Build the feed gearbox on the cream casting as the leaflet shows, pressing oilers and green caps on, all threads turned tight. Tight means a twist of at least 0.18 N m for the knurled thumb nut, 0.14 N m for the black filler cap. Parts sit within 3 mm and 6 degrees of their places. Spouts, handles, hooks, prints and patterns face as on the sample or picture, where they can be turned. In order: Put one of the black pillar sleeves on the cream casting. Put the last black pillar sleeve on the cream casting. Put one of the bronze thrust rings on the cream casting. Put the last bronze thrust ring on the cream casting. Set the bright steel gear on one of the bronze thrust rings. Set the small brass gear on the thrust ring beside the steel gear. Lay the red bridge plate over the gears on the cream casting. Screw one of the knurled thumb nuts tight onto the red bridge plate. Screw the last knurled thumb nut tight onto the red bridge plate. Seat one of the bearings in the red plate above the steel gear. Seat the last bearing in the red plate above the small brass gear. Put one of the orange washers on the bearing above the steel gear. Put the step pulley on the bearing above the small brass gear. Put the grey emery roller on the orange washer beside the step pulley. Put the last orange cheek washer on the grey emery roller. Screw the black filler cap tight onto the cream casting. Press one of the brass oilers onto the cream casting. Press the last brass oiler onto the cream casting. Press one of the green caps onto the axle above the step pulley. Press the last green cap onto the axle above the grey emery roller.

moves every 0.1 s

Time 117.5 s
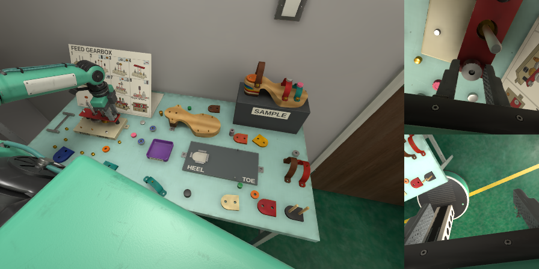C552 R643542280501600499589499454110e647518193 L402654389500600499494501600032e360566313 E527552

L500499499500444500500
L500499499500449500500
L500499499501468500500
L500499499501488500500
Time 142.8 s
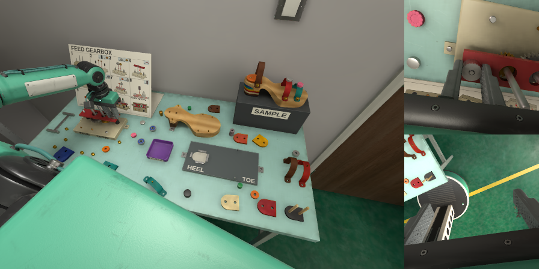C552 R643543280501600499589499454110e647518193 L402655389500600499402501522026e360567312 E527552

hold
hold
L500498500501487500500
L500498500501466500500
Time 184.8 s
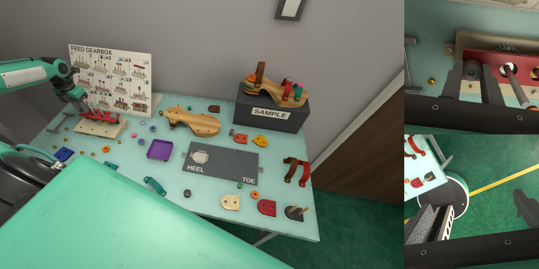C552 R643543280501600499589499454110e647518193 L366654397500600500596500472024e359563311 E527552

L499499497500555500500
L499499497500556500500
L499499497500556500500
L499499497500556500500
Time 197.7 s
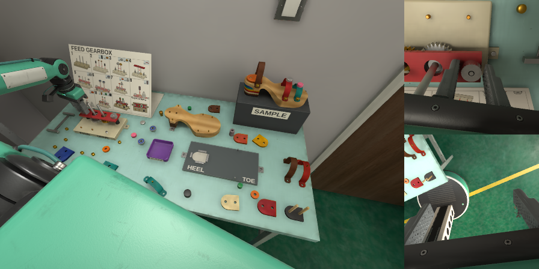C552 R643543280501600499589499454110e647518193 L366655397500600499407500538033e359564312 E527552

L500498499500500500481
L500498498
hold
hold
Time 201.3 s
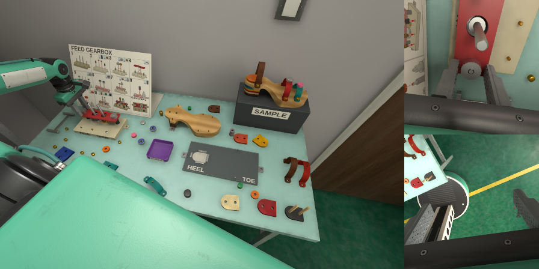C552 R643543280501600499589499454110e647518193 L366655397500600500476500403035e359563311 E527552

L501499498
L501497499
L501485499
L503471498
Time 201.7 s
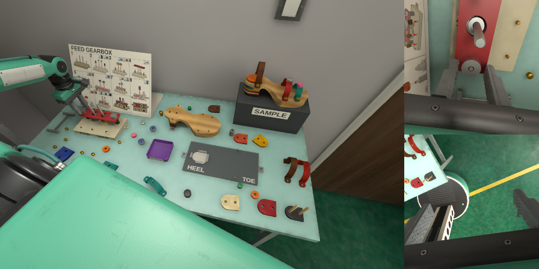C552 R643543280501600499589499454110e647518193 L366651397500600500474500403035e359561311 E527552

L511461493
L522458487500500500522e498465491
L534466482e499467490
L543479478
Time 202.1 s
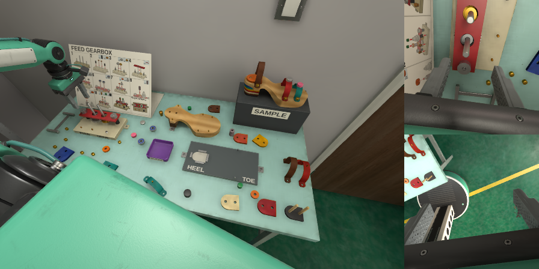C552 R643543280501600499589499454110e647518193 L377636392500600500474500403057e358546308 E527552

L547492476
L548499476
L549502476
L549502475
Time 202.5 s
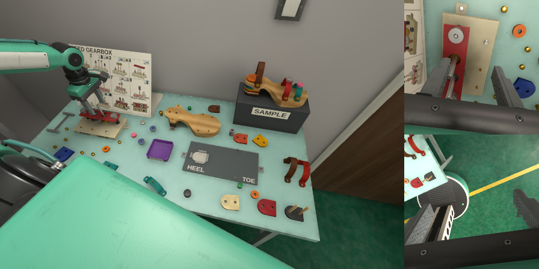C552 R643543280501600499589499454110e647518193 L398635382500600500474500403057e359540307 E527552

L548503475
L547503476
L547506476
L547510477
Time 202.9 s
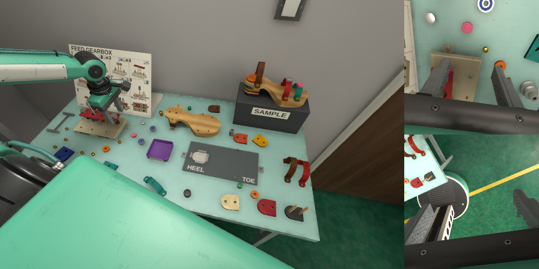C552 R643543280501600499589499454110e647518193 L418638372499600500474500403057e358546309 E527552

L544518478
L538526481
L527534486
L516537491
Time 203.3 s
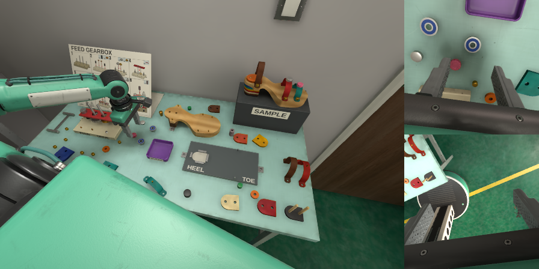C552 R643543280501600499589499454110e647518193 L433650365500600500475500403057e359567312 E527552

L507531495
L502522498
L500511499
hold
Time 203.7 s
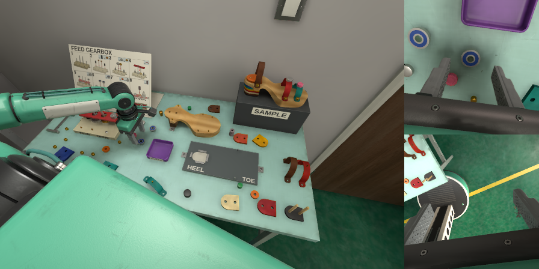C552 R643543280501600499589499454110e647518193 L434658364500600500475500403057e361577313 E527552

hold
hold
L499509499500500500485
L499519499
L500522499
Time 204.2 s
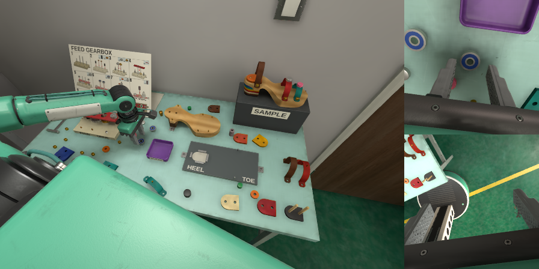C552 R643543280501600499589499454110e647518193 L434663364500600499475499403042e361579313 E527552

L500518500
L500510499
hold
hold
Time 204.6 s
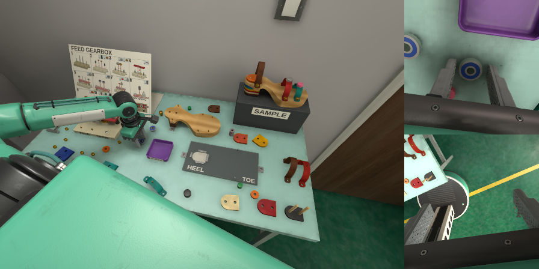C552 R643543280501600499589499454110e647518193 L434668364500600500475500403042e362583312 E527552

L500499499501500500460
L499499499501500500460
L499499499500500500460
hold
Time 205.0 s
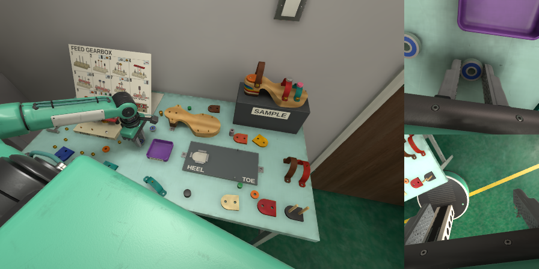C552 R643543280501600499589499454110e647518193 L434668364500600500475500403029e362583312 E527552

hold
hold
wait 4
L494487503500498500500
L486474507500496500500
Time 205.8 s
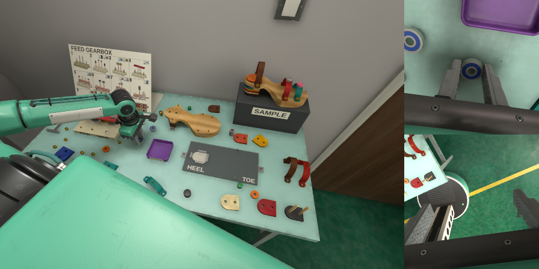C552 R643543280501600499589499454110e647518193 L433666365500600500476500403029e362581312 E527552

L475467512500492500500
L466466517500488499500
L460467520500486500500
L459468521500485500500
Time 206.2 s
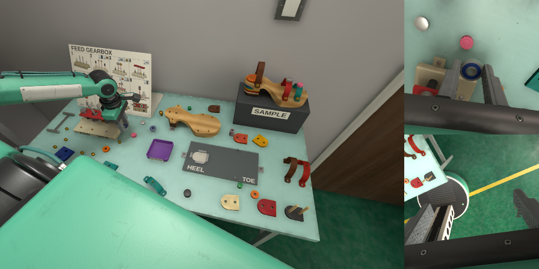C552 R643543280501600499589499454110e647518193 L419652372500600500491500400029e359560311 E527552

L459469521500485500500
L459469521500485500500
L459470521500485500500
L459469521501486501500
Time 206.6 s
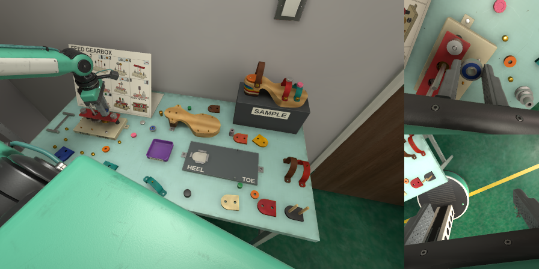C552 R643543280501600499589499454110e647518193 L399638383501600500517500401029e359543309 E527552

L458471521500485501500
L458473521500485500500
L460482521500486500500
L465493518500488501500
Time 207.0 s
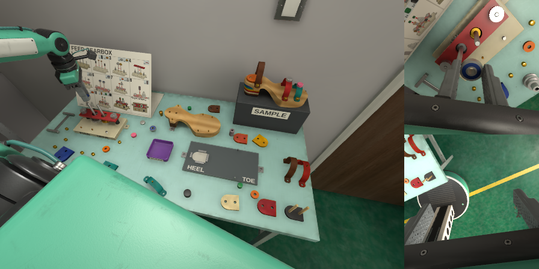C552 R643542280501600499589499454110e647518193 L382628393500600499538499407029e359540308 E527552

L478506510500492501500
L492514503
L499511499
L501503498501500500500
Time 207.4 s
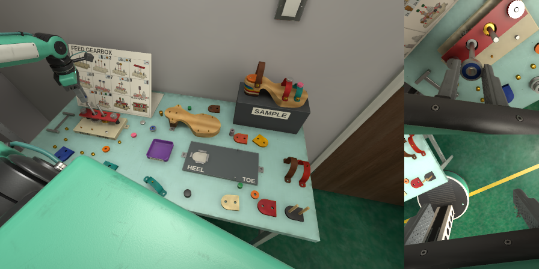C552 R643542280501600499589499454110e647518193 L378633394500600499542500409029e359546309 E527552

hold
hold
hold
hold
L500500499
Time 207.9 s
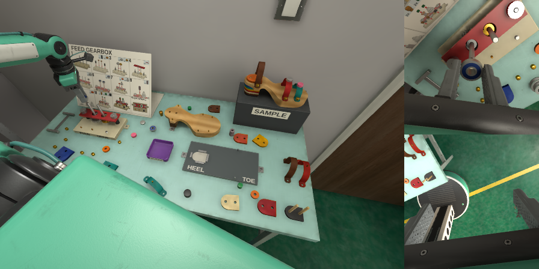C552 R643542280501600499589499454110e647518193 L378633394500600500542500409029e359545309 E527552

L500501499
L500501498
L500501498
hold
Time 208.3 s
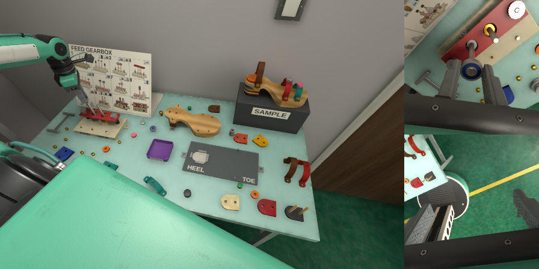C552 R643542280501600499589499454110e647518193 L378634394500600500542500409029e359546309 E527552

hold
hold
L501504499
L501508500
L501509499
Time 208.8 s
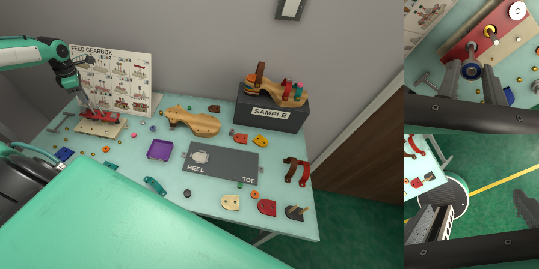C552 R643542280501600499589499454110e647518193 L378636395500600500542500409029e359548310 E527552

L501508499
L500513499
L500520499
L500527498
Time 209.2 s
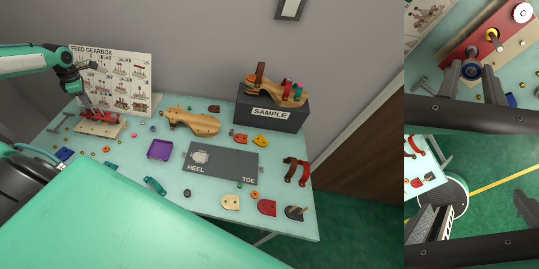C552 R643543280501600499589499454110e647518193 L378642395500600500542500409029e359552311 E527552

L500529499
L500526499
L500519498
L500514498
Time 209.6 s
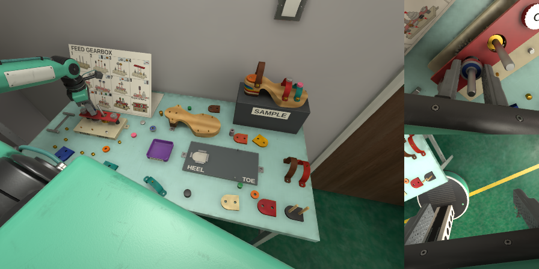C552 R643543280501600499589499454110e647518193 L379652395500600500542500409029e359560311 E527552

L499514498
L499515499
L500516499
L500520498
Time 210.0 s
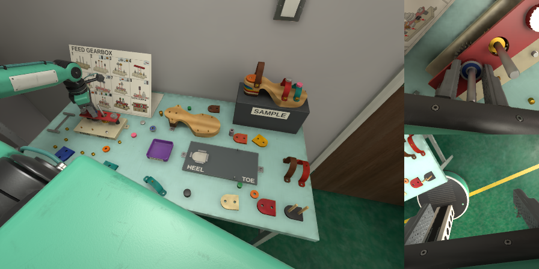C552 R643543280501600499589499454110e646518194 L378655396500600500542500409029e359564312 E527552

L499524498
L499525498
L499526498
hold
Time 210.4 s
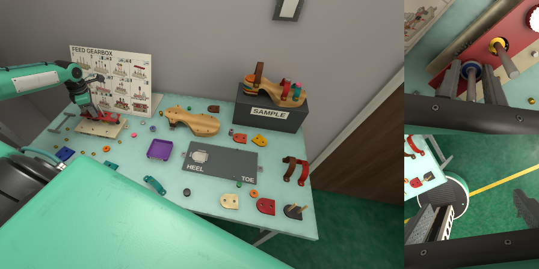C552 R643543281500600499589499454110e646518196 L378655397500600500542500409029e358566314 E527552

hold
L499519498
L499512498
L499507498
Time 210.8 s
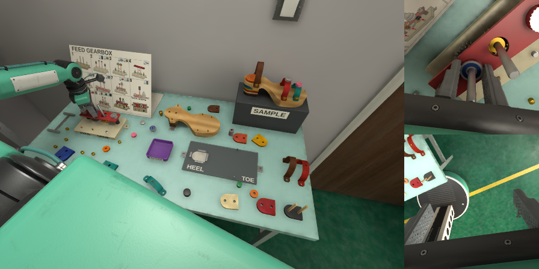C552 R642543281501600499589499454110e646518195 L378655396500600500542500409029e358564313 E527552

L500502498
L500501498
hold
hold
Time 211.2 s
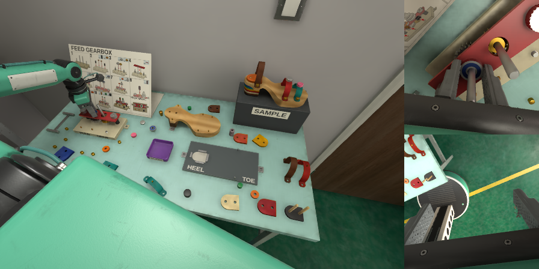C552 R643542280501600499589499454110e647518193 L379655395500600500542500409029e359562312 E527552

hold
L500501498499500500510
hold
L500501498
